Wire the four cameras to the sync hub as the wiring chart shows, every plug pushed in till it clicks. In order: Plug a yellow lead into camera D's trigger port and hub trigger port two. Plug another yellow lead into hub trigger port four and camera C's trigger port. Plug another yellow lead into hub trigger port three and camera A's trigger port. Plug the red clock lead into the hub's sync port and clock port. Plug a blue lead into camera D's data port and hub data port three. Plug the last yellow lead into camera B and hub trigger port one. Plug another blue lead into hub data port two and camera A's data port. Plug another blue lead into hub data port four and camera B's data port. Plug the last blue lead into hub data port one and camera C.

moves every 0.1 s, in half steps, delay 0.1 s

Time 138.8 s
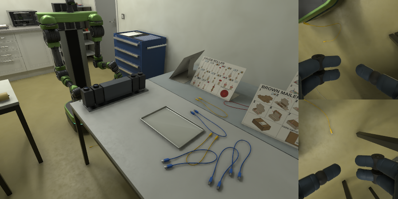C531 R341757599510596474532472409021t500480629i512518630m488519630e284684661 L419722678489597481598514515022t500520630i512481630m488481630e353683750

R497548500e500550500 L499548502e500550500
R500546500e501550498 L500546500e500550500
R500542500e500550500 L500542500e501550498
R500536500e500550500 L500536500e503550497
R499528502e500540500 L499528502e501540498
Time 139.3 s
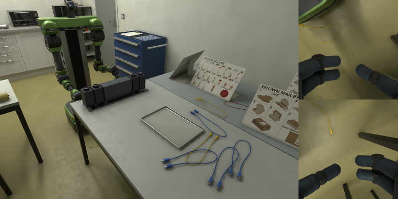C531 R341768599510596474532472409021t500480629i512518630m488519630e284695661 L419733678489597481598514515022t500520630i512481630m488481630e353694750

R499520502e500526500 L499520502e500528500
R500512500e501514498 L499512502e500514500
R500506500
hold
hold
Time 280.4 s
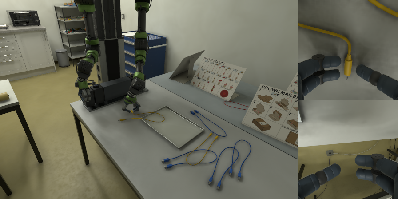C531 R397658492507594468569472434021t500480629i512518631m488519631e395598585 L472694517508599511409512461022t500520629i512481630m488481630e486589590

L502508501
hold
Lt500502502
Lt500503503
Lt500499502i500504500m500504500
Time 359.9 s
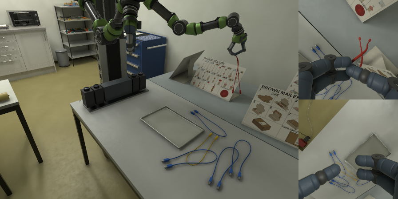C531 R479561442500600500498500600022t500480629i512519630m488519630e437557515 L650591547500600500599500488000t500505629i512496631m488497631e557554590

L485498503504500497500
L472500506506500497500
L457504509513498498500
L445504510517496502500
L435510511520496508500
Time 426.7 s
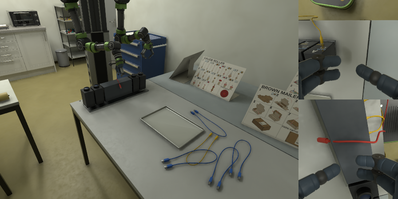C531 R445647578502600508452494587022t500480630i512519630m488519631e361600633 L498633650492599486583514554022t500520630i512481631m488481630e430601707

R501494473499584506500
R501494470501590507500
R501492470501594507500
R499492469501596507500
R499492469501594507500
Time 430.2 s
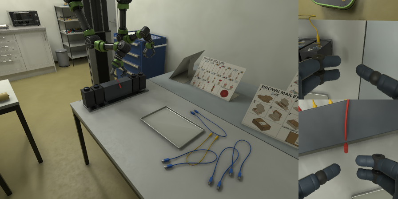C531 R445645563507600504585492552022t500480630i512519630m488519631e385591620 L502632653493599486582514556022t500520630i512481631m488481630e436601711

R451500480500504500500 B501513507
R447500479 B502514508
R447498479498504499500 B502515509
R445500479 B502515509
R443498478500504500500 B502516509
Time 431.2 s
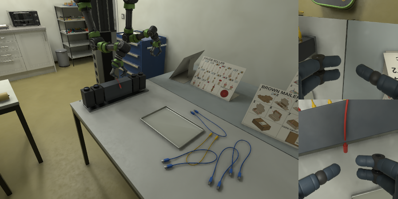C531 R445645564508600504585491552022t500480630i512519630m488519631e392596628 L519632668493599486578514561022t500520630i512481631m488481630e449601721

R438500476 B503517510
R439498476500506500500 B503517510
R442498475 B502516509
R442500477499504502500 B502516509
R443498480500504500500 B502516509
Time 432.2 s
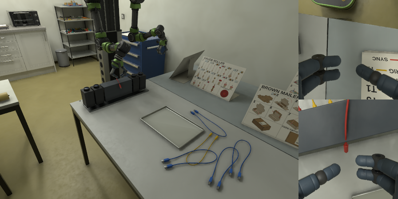C531 R445645563508600504585491552022t500480630i512519630m488519631e401599636 L536632684494599485573514566022t500520630i512481631m488481630e463601732

R460498486 B501510506
R462498487500504500500 B502509505
R468500489 B501508505
R472500487 B501508505
R476500491500502500500 B501506504
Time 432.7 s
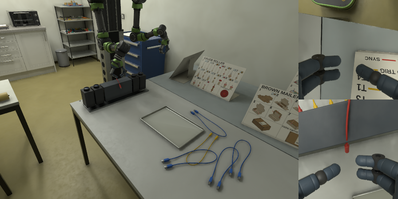C531 R444645563508600504585491551022t500480630i512519630m488519631e405599639 L541632690495599485572514568022t500520630i512481631m488481630e467601736

R481498495 B501505503
R485498496 B500504502
R490498497
hold
hold
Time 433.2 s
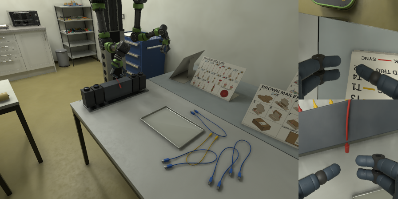C531 R444645563508600504585491552022t500480630i512519630m488519631e406599640 L544632692495599485571514569022t500520630i512481631m488481630e468601738

R497500500
hold
hold
hold
R502504501508500506500
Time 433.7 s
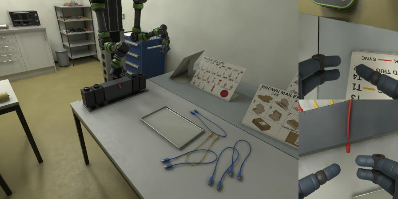C531 R444645563508600504585491552022t500480630i512519630m488519631e406599640 L543632692495599485571514569022t500520630i512481631m488481630e468601738

R506512500518500513500
R511524493530502520500
R513534490541502526500
R513538488545502530500
R510534488544502529500
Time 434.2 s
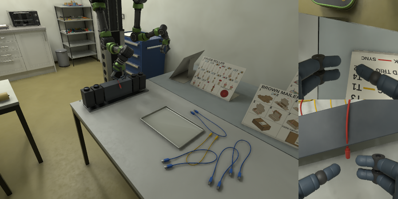C531 R445650562495597524587493549022t500480630i512519630m488519631e413596631 L543632692495599485571514569022t500520630i512481631m488481630e468601738

R508528491536502525500
R507520495529502519500
R504514498520500514500
R503510500514500509500
hold
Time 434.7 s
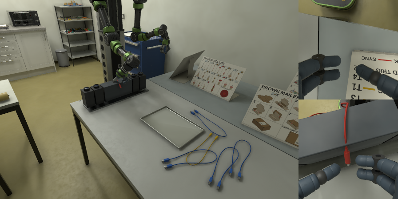C531 R447655561480586546588495547022t500480630i512519630m488519631e426583613 L543632692495599485571514569022t500520630i512481631m488481630e468601738

hold
R499498502500500500500
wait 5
R499498504
hold
hold
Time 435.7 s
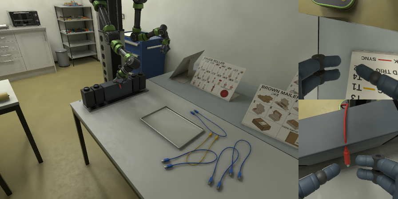C531 R447656561479585548588496547022t500480630i512519630m488519631e428580610 L543632692495599485571514569022t500520630i512481631m488481630e468601738

hold
R496510507502500501500
R491524514503500503500
R486536520503500503500
R485540521504500501500
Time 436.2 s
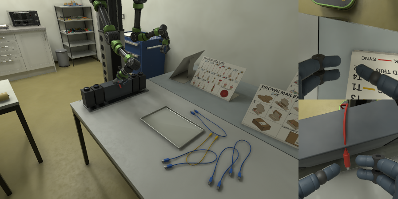C531 R446658562478584549588496547022t500480630i512519630m488519631e428580610 L543632692495599485571514569022t500520630i512481631m488481630e468601738

R485536521
R489528517
R491516511
R495508506
hold
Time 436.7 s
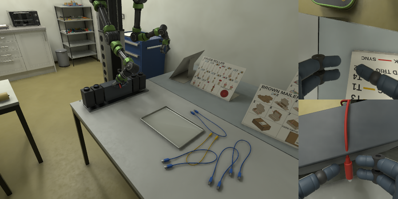C531 R444665565478583551588495547022t500480630i512519630m488519631e428580610 L543632692495599485571514569022t500520630i512481631m488481630e468601738

hold
hold
R500496500497500500500t500505499i500496500m500495499
Rt500506499i500495500
Rm500495500
Rt500505500i500495500m500495500
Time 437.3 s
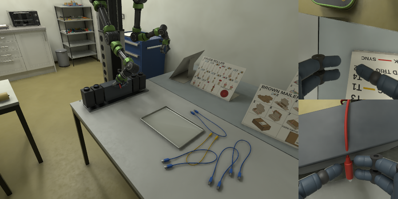C531 R444665565478584550588496547015t500484629i512516630m488516630e428581610 L543632692495599485571514569022t500520630i512481631m488481630e468601738

Rt500505500i500495500m500495500
Ri500495500m500495500
Rt500501500i500499500m500499500
Rt500503498i500499499m500498499
Rt500505496i500497498m500497497
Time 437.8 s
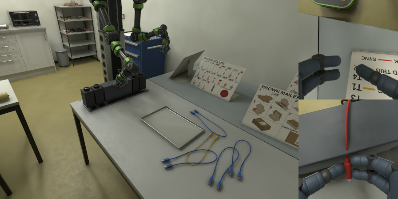C531 R444665565478584550588496547008t500487630i512512631m488512631e427581610 L543632692495599485571514569022t500520630i512481631m488481630e468601738

Rt500507495i500495497m500495496
R500492503498498499500m500495497
R503482503495498496500t500506497
R502466501491496492500i500495497
R496450499486496488500
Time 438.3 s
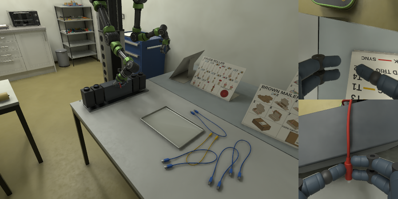C531 R444663565478585548588496548006t500489628i512512630m488511630e427582612 L544632692495599485571514569022t500520630i512481631m488481630e468601738

R476440506480494483500
R452436517478494479500
R419446534472492474500
R392460547469490469500
R374480559466488466500
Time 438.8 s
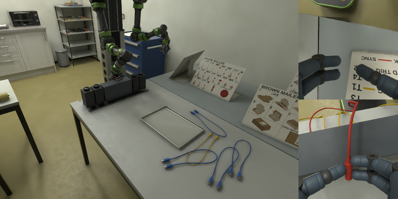C531 R436652568490594532584491553006t500489628i512512630m488511630e413595629 L544632692495599485571514569022t500520630i512481631m488481630e468601738

R369498565466488463500
R371516566466488463500
R378530564469490466500
R405552548477494475500
R438574526
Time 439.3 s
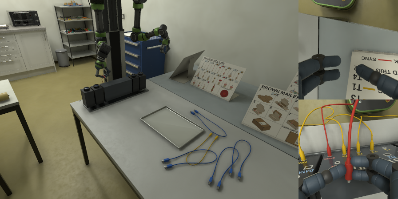C531 R409654580515598508576483563006t500489628i512512630m488511630e391602667 L543632692495599485571514569022t500520630i512481631m488481630e468601738

R472584502
R496580486
R508564478
R512548479
R509528489
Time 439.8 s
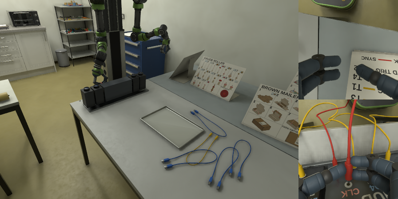C531 R405670580519598505575482564006t500489628i512512630m488511630e391601673 L544632692495599485571514569022t500520630i512481631m488481630e468601738

R505512497
hold
hold
hold
R503500497502494501500
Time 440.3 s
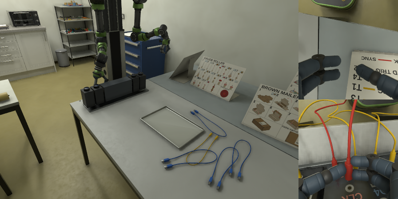C531 R406673579519598505575483564006t500489628i512512630m488511630e391602671 L543632692495599485571514569022t500520630i512481631m488481630e468601738

R504502493502490501500
R506502490503488503500
R506500490503490503500
R508500491
R506500492502496501500
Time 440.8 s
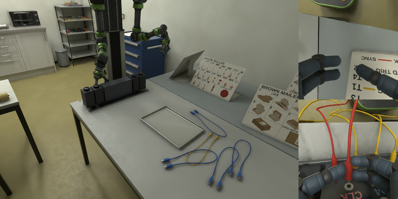C531 R407673577517598508571483569006t500489628i512512630m488511630e392602668 L543632692495599485571514569022t500520630i512481631m488481630e468601738

R505500494
R505498494
R505498494
R505498494
R504498495
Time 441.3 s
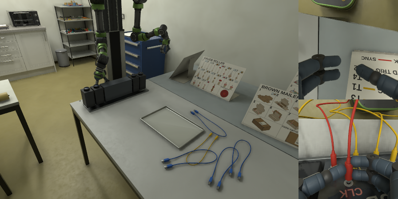C531 R408673575516598508570483569006t500489628i512512630m488511630e392602666 L543632692495599485571514569022t500520630i512481631m488481630e468601738

R504498495
Rt500505498i500494497
hold
hold
R505500494t500508496i500492496m500493497
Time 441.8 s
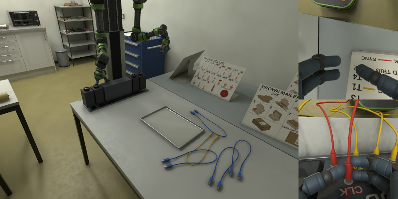C531 R409673575516598508570483569006t500489629i512512630m488511630e392602665 L543632692495599485571514569022t500520630i512481631m488481630e468601738

R508500491t500510494i500490494m500491496
R510498488
R509498486
R509498486
hold
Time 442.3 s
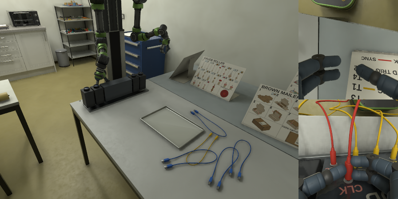C531 R409673574516598509570482569005t500489628i512512630m488511630e392602664 L543632692495599485571514569022t500520630i512481631m488481630e468601738

hold
hold
hold
R501498498t500505497i500495497m500496498 L506490492
R499498502t500500499i500499500m500499500 L514480480500502500500
Rt500498500i500501500m500501500 L526466457500506500500
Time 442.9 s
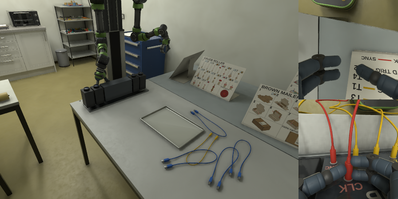C531 R410673573516598508570483569005t500489628i512512630m488511630e392602663 L544631692495599485571514569022t500520630i512481631m488481630e469602738

R499496502t500498500i500503500m500503500 L540454434500508500500
R498482506500498500500t500497500i500504500m500504500 L551440412498512499500
R492464512t500497500i500504500m500504500 L560430399498514496500
R480442527t500497500i500502500 L563424391496518492500
R473422535t500495500i500503500m500504500 L563420391496520489500
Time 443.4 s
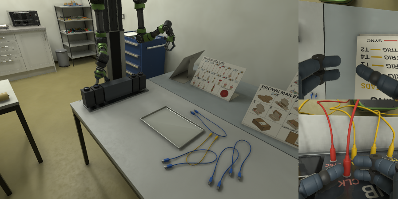C531 R409669574516598508569483570014t500485629i512516630m488515630e392602665 L554620674495599485577513563022t500520630i512481631m488481630e484602725

R492404509502496501500t500496501 L563418391496520489500
R523392470500492503500 L563418391495518490500
R555392429499484504500 L565420390495514493500
R573398410499476504500 L566420388495514496500
R581404401499472504500t500499500 L566420388497512497500
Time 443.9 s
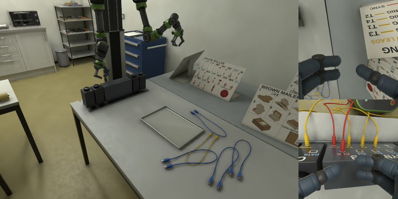C531 R412648570514599508565485574021t500481629i512518630m488518630e393602663 L569602650499599483585509551022t500520630i512481631m488481630e503595704

R578410408497472503500 L562422395498510499500
R553436437497480503500 L541444430
R526466472 L519470469
L503490497
R499496504498500499500
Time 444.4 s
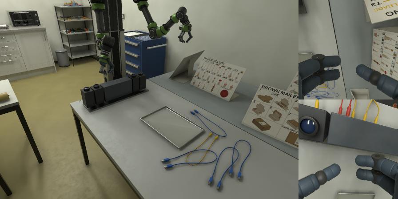C531 R425634555510599509553487584022t500480629i512519630m488519630e400600643 L579590632499599483588509546022t500520630i512481631m488481630e516582688

R497498503
hold
hold
L503502500
R500500500 L502502501
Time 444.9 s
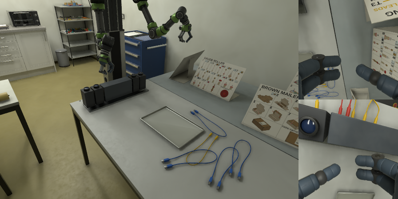C531 R425634555510599509553487584022t500480629i512519630m488519630e400600643 L579590633499598482588509546022t500520630i512481631m488481630e516582688

hold
R499500502
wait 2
Ri500501501m500501501
Rt500493506i500507506m500507506
Rt500476516i500523516m500523516
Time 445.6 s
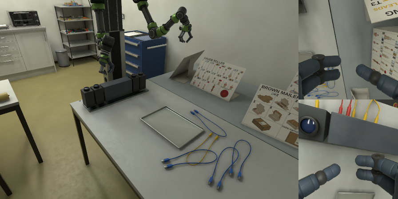C531 R425634555510599509553487584022t500480629i512519630m488519630e400600643 L579591633499598482588509546022t500520630i512481631m488481630e516582688

Rt500457517i500542516m500542516
Rt500456510i500547509m500547509
Rt500471502
Rt500486498i500517498m500517498
Rt500493499
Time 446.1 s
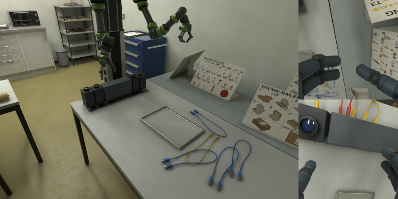C531 R425634555510599509553487584119t500432647i512568648m488568648e400600643 L579591633499598482588509546022t500520630i512481631m488481630e516582688

hold
hold
Lt500507506i500494506m500494506
Lt500524515i500477515m500477515
Lt500543517i500458517m500458517
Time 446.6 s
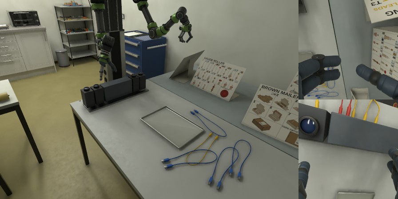C531 R425634555510599509553487584126t500425646i512574647m488574647e400600643 L579591633499598482588509546022t500520630i512481631m488481631e516582688

Rt500500499 Lt500544510i500453509m500453509
hold
Lt500515498i500483498m500483498
Lt500507498
hold
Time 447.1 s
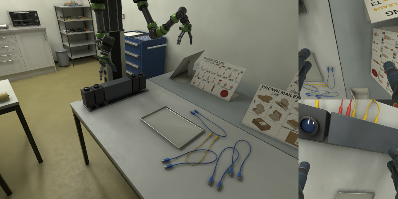C531 R425634555510599509553487584126t500425645i512574647m488574647e400600643 L579591633499598482588509546126t500571647i512428647m488428647e516582688

R504494495500498500500t500505500i500496500m500496500 L503494497500500503500t500497499i500504500m500505500
R527466468499490502500t500513500i500488500m500488500 L519472469502502504500t500488500i500512500m500512500
R553434435496480502500t500513500i500488500m500488500 L537448437504504508500t500488500m500512500
R573410410496474502500t500512500i500489500m500489500 L547436419507506511500t500488500i500510500m500511500
R580406403496472505500t500512500i500489500m500489500 L547440419508504512500t500489500i500510500m500511500
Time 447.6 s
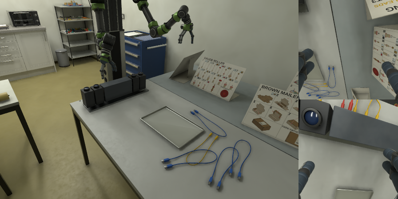C531 R429629550509599509549488586110t500436646i512563647m488563647e402599637 L582587628496599483588511546111t500564646i512436647m488437647e520577683

R583404402495470503500t500512500i500489500m500489500 L538448433506504508500t500489500i500511500m500511500
R581404404495470503500t500512500i500489500m500489500 L530456449502504504500t500489500i500510500m500511500
R580402405493470502500t500512500i500489500m500489500 L516472472t500489500i500510500m500511500
R579402404493470502500t500512500i500489500m500489500 Lt500489500i500511500m500511500
R580404403493470502500t500512500i500489500m500489500 Lt500488500i500511500m500512500
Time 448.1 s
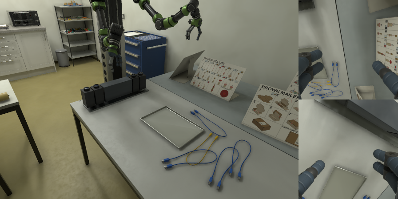C531 R447609527504600507529492596078t500453646i512548647m488548647e416587612 L590576613490599488589515543080t500548646i512450647m488452647e530559671

R581406404493470502500t500512500i500488500m500489500 Lt500488500i500511500m500512500
R580408405493470502500t500512500i500488500m500488500 Lt500488500i500512500m500512500
R575412409492472501500t500512500i500488500m500488500 Lt500488500i500512500m500512500
R567418418493474499500t500512500i500487500m500488500 Lt500488500i500512500m500512500
R559428430493478499500t500505500i500488500m500488500 Lt500492500i500513500m500512500
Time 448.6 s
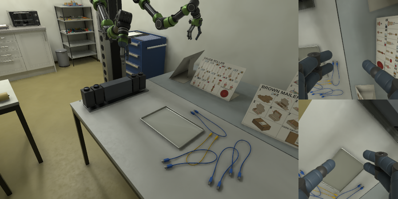C531 R465589505501600504506496600043t500471646i512531647m488531647e428565593 L591576613490599488589514543045t500531646i512467647m488469647e530558671

R548440444494482500500t500505500i500494500m500494500 Lt500494500i500506500m500506500
R537452456494486500500t500501500 Lt500496500i500506500m500505500
R522470474t500507498i500496498m500496498 Lt500496499i500503499m500502499
Rt500501500i500498500m500498500 Lt500493498i500506498m500505498
R500496500498498499500t500505499i500495499m500495499 Lt500499500i500502500m500501500
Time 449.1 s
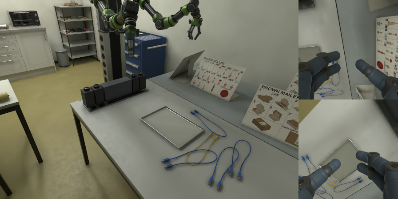C531 R475576492500600501493499600024t500479645i512521647m488521647e434545583 L590576613490599487589514543024t500521646i512479647m488480647e530559671

Rt500507497i500493498m500493498 Li500501500
Rt500499500i500501500m500499500 Lt500503501
Ri500502501m500502501
Rt500495502
R499498504 L499496504
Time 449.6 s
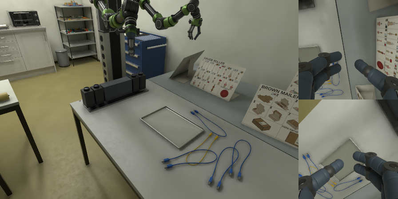C531 R475576492500600500492500600017t500482644i512517646m488517646e434545583 L590576613490599487589514543021t500520646i512481646m488481647e530559671

R499496507i500501500
L498496506
hold
hold
hold
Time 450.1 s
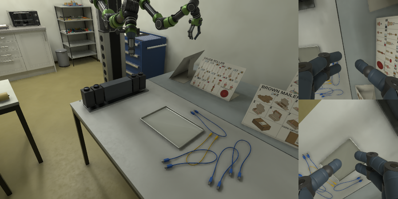C531 R475576492500600500492500600021t500480645i512519647m488519647e434546584 L590576613490599487589514543022t500520646i512481646m488481647e530559671

hold
B499495501
B498484504
B497472507
B497461509
B496452511
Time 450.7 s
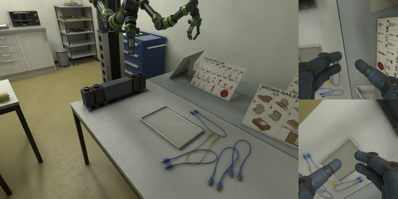C531 R475575492500600500491500600021t500480645i512519647m488519647e431546580 L589576613490599487589515544022t500520646i512481646m488481647e525559669

B495445513
B494441514
B495440514
B495442514
B495446514
